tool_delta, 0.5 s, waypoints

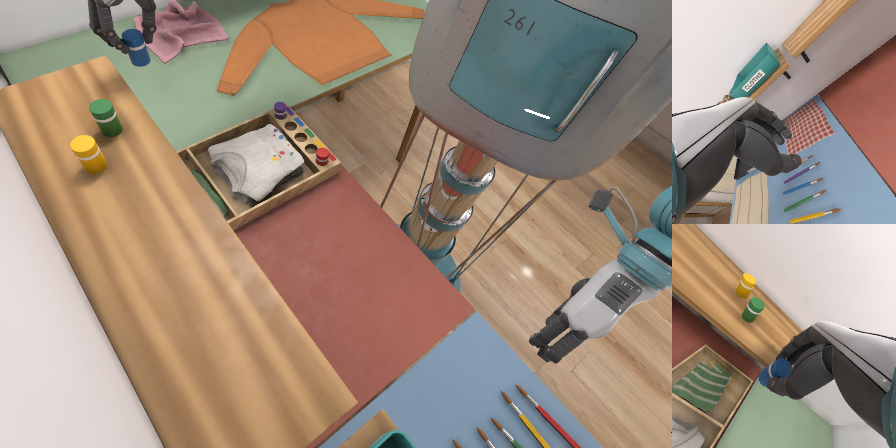R -284 462 612, 0 100 -1, -78 -1 -62, 25, tips 15 26 124, 21 66 125, 4 66 125. L 357 532 168, -5 100 -6, 69 8 72, 28, tips 15 -25 124, 21 -68 125, 4 -69 125. Base. Camera 866, 10 85 52, 99 -11 0

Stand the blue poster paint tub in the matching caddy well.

R502416545500500493485t501513497i499491498m500495498 L500500500500500500499t500500500i500500500m500499500 B500500500
